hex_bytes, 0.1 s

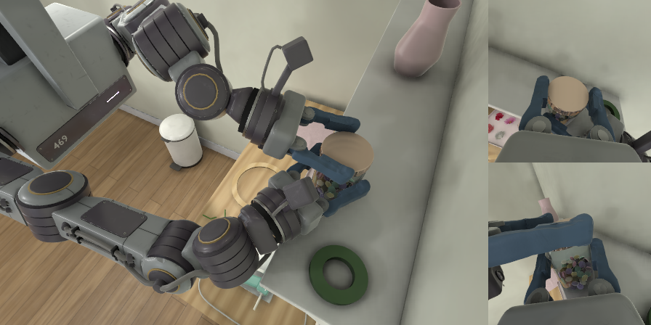R 106 315 196, 81 0 59, 59 0 -81, 60. L 105 270 200, 92 26 -30, -31 0 -95, 60. Base. Camera 1787, -5 83 56, 100 6 0

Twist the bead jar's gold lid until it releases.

8008008008008008004A68067FE7FE7D580180B002800800800
